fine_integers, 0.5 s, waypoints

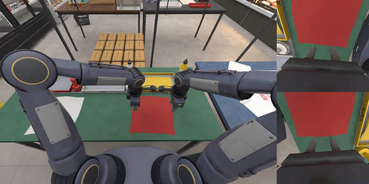R 378 -197 92, 0 0 -100, 100 -3 0, 45. L 385 13 92, 0 0 -100, -100 3 0, 45. Base. Head 0 52. Camera 48 -1 648, 61 0 -79, 0 -100 0
37813,-19682,9234,22494,21869,-4,4539,38526,1333,9196,-21879,22527,-56,4521,0,0,0,-11,9072

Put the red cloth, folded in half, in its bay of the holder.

37132,-19517,1275,22704,21694,-57,4539,38199,1436,1262,-21698,22707,-19,4521,-1,-10,-1,-34,9072
